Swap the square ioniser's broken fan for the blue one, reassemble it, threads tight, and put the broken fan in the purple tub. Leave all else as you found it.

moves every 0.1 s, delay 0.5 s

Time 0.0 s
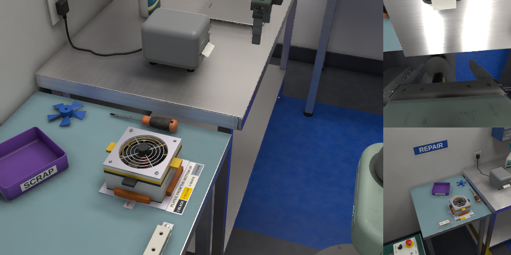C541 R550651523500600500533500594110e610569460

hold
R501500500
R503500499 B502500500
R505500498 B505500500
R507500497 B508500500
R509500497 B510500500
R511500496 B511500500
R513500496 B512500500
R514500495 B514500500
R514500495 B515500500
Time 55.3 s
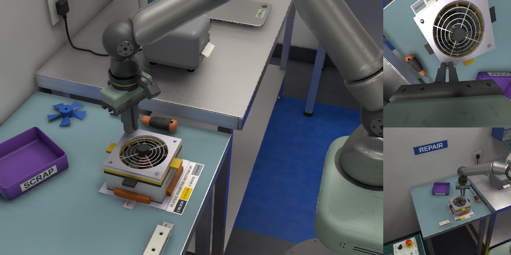C541 R469676454500600500451500413007e553590478

hold
hold
R500493500
R500486500
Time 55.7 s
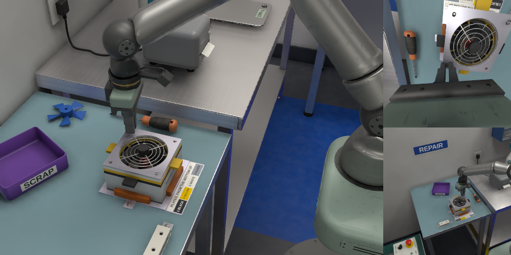C541 R469676454500600500487500401007e552591480

R500480499
R500478498
R502479491500504499500
R504483482500509499500
R507491469500511500500
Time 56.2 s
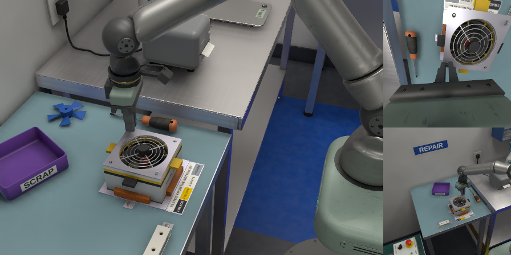C541 R469673454500600500487500401007e553591480

R510497458500512500500
R511500453500513500500
R511500452500513500500
R511500453500513500500
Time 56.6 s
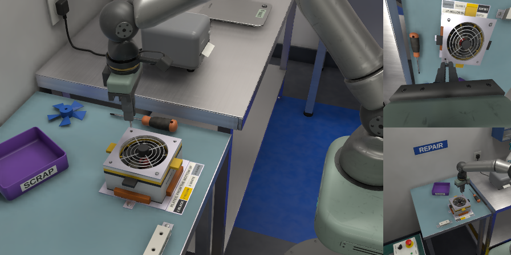C541 R470663450500600500481500402007e555588476

R511500452500513500500
R511501453499513500500
R511500452499513500500
R511500453500513500500
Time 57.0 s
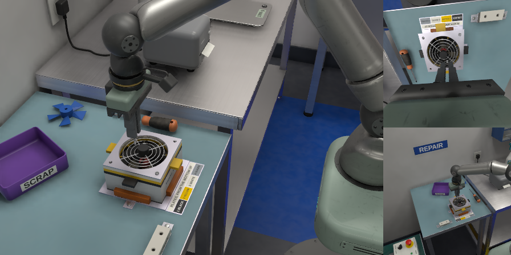C541 R475663431500600500462500407007e555585467

R511501453500513500500
R510507455500514500500
R509514459500515500500
R507527470500515500500
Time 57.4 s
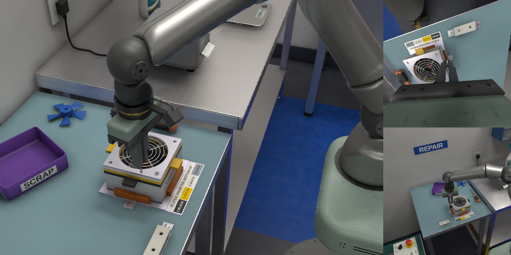C541 R479663412500600500447500415007e554584459

R504536482500515501500
R501536492500512500500
R501527498499508500500
R501515501499504500500
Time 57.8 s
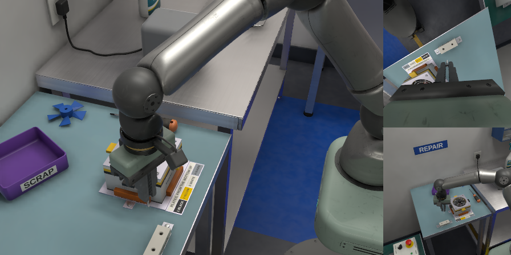C541 R484666390500600500428500431007e551586446

R500504501
hold
R500500500
hold
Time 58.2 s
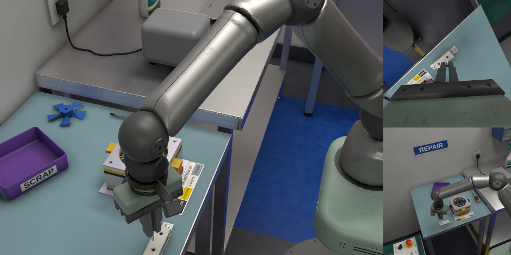C541 R485679385500600500417500444007e548589442

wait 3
R499505500
R499511500
R499512500
R499510500
R500510500
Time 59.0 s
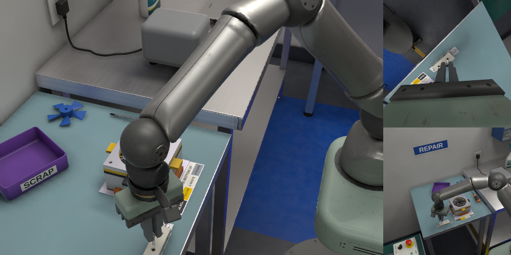C541 R485682385500600500416500446007e547590442

R500511500500500500510
R500507500500500500509
hold
hold
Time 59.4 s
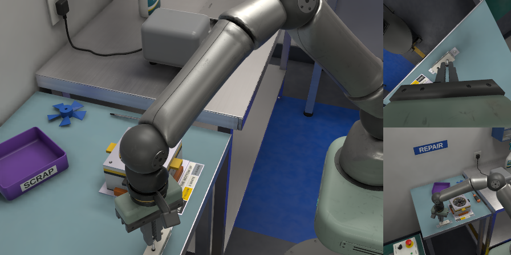C541 R485686385500600500416500446007e545591442

hold
hold
hold
R500485500
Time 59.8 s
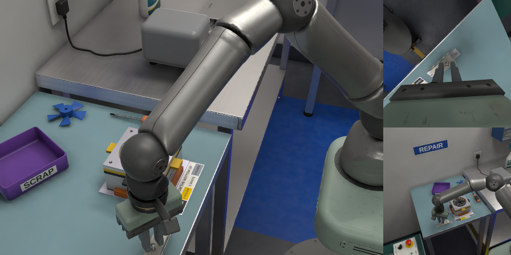C541 R485689385500600500416500446016e544592441

R500470501
R500461503
R500461506500501500500
R501472518500508500500
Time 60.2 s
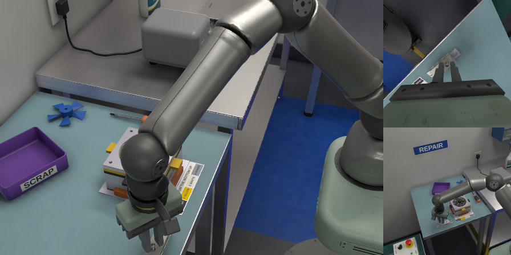C541 R485689385500600500416500446016e544592441

R501487532501515500500
R500497541501518500500
R501500542500519500500
R501501543500519500500
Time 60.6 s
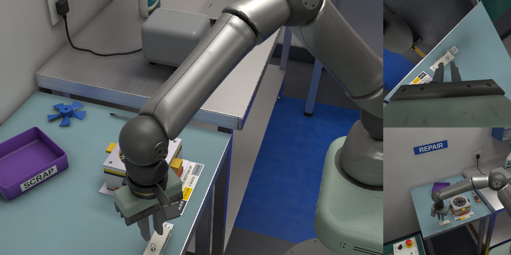C541 R485676386500600500416500446016e550587443

R501501543500518500500
R501501538500516500500
R501501530500517499500
R500500517500531499500
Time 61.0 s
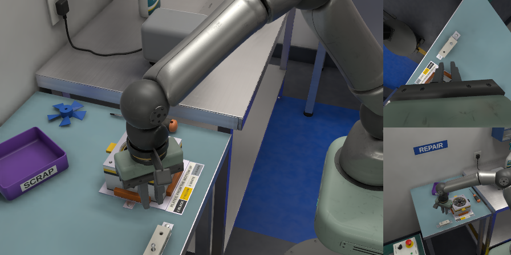C541 R485670398500600500407500462016e555583448

R500500506500546500500
R500500500500552500500
R500500499500554500500
R500500499501555500500
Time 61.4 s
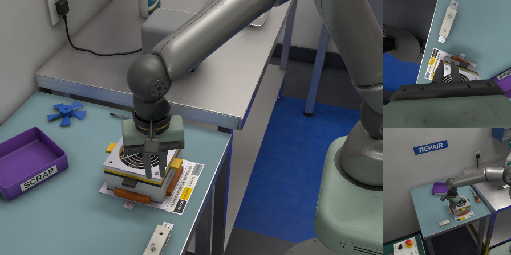C541 R486671416499600500401499489016e561579453

R500500500501555500500
R499500500500555500500
R500500500500554500500
R500500500500554500500
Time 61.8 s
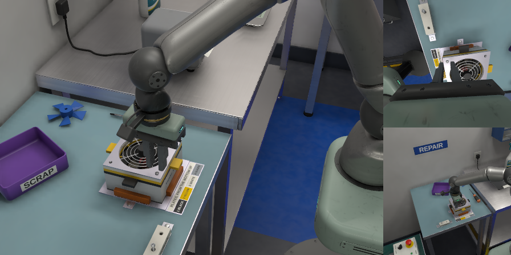C541 R486671420500600499418500558016e564577450

R500500500500555500500
R500500500500555500500
R500499500500550500500
R500499500500531500500
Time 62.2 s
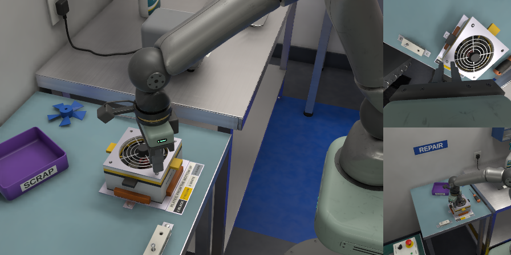C541 R485671420500600500488500599016e565577445

R500500500
hold
R500500500500500500500
R500500500
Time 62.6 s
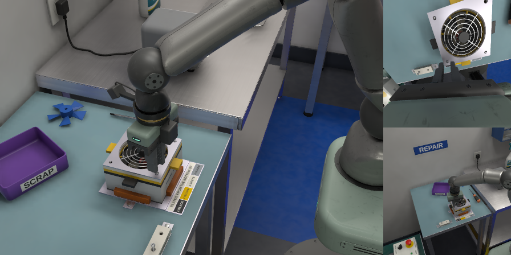C541 R486671420500600500558500582016e566577442

hold
hold
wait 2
R500507500
R501514500
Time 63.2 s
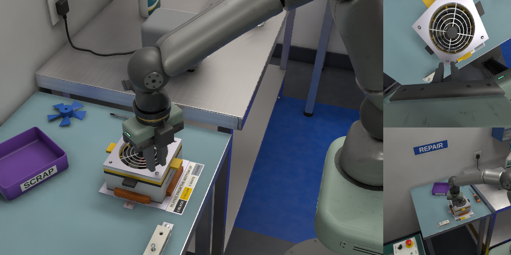C541 R486671420500600500578500563016e566576441

R500515500
R500510500
R500506500
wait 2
R500500500500500500484
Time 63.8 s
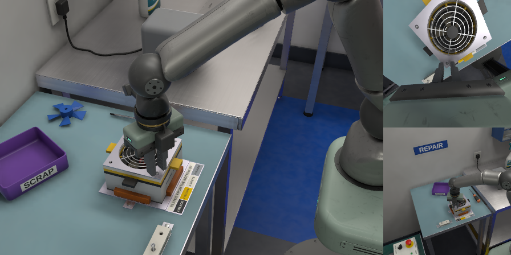C541 R486675420500600500578500563016e564577440

hold
hold
hold
hold
hold
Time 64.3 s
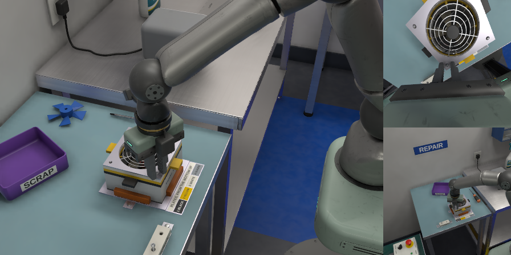C541 R486677420500600500578500563016e564578440

R500501500500477500500
R500501500500453500500e497501513
R500501500500446500500
R500501500500445500500
R500501499500445500500
R500501499500445500500
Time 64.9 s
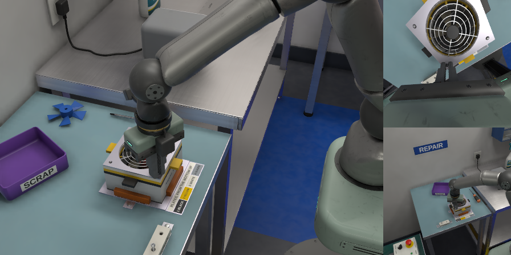C541 R486677420500600500575500566007e564578441

R500501499500445500500
R500501499500445500500
R500501499500445499500
R500501499500445499500
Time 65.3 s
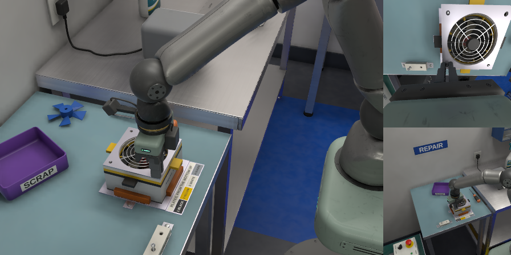C541 R486677420500600500503500600007e563578447

R500501499499445500500
R500501499499445500500
R500501498500445500500
R501501498500445500500
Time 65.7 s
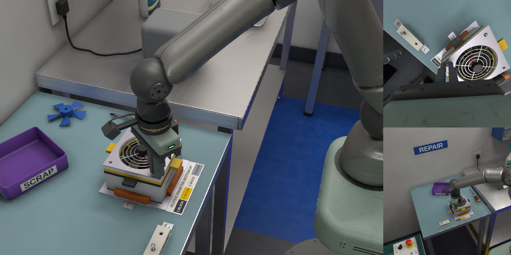C541 R486677420500600500435499576007e562579450

R501501498500445500500
R501501499500445499500
R501501499500445499500
R501501499499445499500
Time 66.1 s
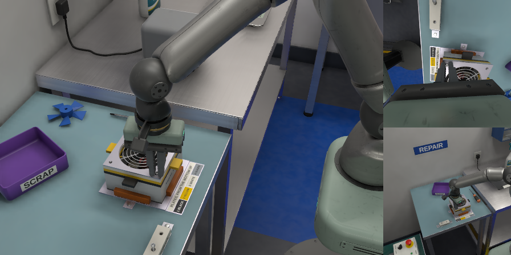C541 R486677421500600500400500503007e560580456

R501501499499445499500
R501501499500449500500
R501501499500468500500
hold
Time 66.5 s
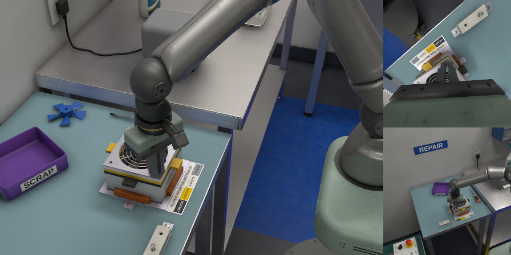C541 R485676420500600501431500428007e558582462

hold
hold
R501501499500523499510
R501501499499546499500
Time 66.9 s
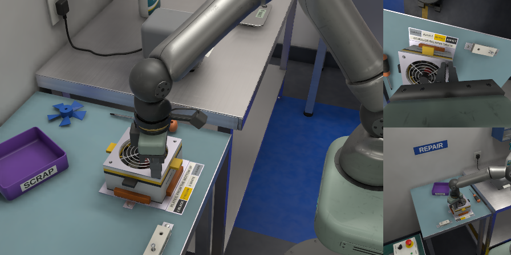C541 R485676420499600500510500400007e555586469

R500501500500554500500
R500500501500554500500
R500500500500554500500
R500500500500555500500
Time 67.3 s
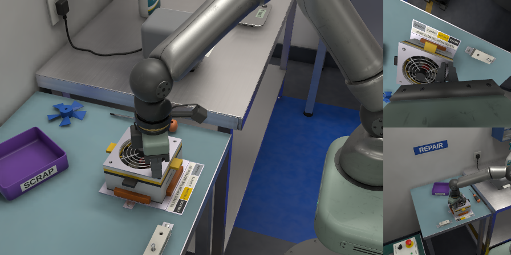C541 R485676420500600500509500400012e555585468

R500500500500554500500
R500500500500554500500
R500500500500554500500
R500500499501554500500
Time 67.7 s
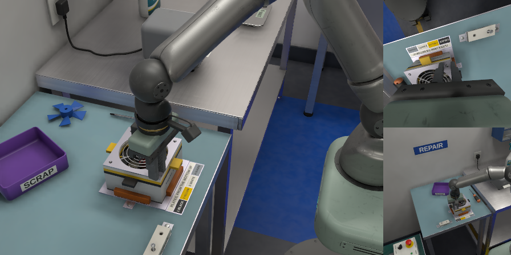C541 R486677420500600500434500425017e558582461

R500500500501554500500
R500500500500554500500
R500500500500554500500
R500500500500554500500
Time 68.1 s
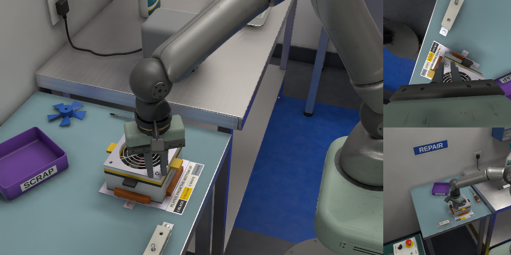C541 R486677420500600500401500488017e560580456

R500500500500555500500
R500500500500555500500
R500500500500554500500
R500500500500554500500
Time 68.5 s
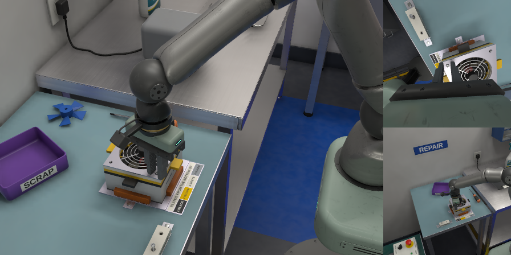C541 R486677420500600500431500573017e562579449

R500500500500554500500e502499494
R500500500500554500500
R500500501500554500500
R500500500500554500500
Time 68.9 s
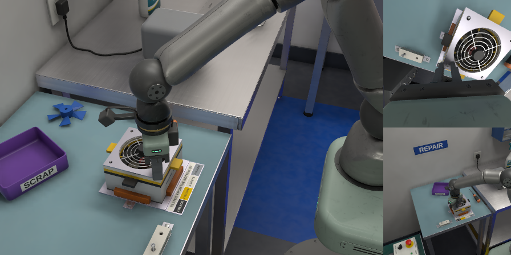C541 R486677420500600500498500600017e563578445

R500500500500554500500
R500500500500554500500
R500500500500555500500
R500500500500555500500
